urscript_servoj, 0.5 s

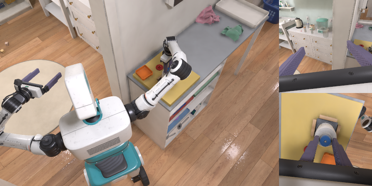R joints 2 132 -29 93 -46 69 137, 327 -575 178, 0 0 -100, -43 90 0, 42. L joints 84 59 -16 135 95 -80 -137, 373 133 477, 70 -66 -29, -66 -75 9, 128. Torso joints 364. Base. Camera -515 -32 1413, 51 -20 -84, -41 -91 -4
servoj([0.0414, 2.3116, -0.5006, 1.6315, -0.7962, 1.2042, 2.3980]) # right
rq_move(172) # right
servoj([1.4655, 1.0225, -0.2850, 2.3484, 1.6562, -1.3967, -2.3924]) # left
rq_move(0) # left
set_torso([0.364])
set_base([0.000, 0.000, 0.0000])

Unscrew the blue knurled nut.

rq_move(214) # right
set_base([0.000, 0.000, -0.0001])
